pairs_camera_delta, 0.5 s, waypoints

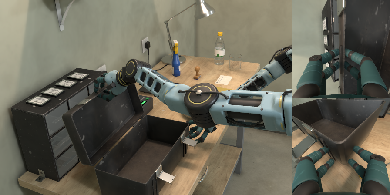R 171 166 1415, -79 61 2, -23 -32 92, 55, tips 18 -36 131, 19 36 131, -19 26 130, -19 -26 130. L -169 -28 1267, -65 28 71, 52 84 15, 3, tips 19 11 130, 19 -9 129, -19 -8 128, -19 10 129. Camera 863, -7 -89 -45

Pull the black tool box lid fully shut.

R: position x=-1 y=+0 z=-1 rotation rx=+0.0 ry=+0.0 rz=+0.0 grip=-15 thumb thumb_x=+0 thumb_y=+6 thumb_z=-1 index index_x=+0 index_y=-10 index_z=-1 middle middle_x=+0 middle_y=+0 middle_z=+0 ring ring_x=+0 ring_y=+0 ring_z=+0 | L: position x=+53 y=+0 z=-31 rotation rx=-0.5 ry=-2.4 rz=+0.4 grip=-3 thumb thumb_x=+0 thumb_y=-10 thumb_z=-4 index index_x=+0 index_y=+12 index_z=-5 middle middle_x=+0 middle_y=+11 middle_z=-5 ring ring_x=+0 ring_y=-13 ring_z=-6
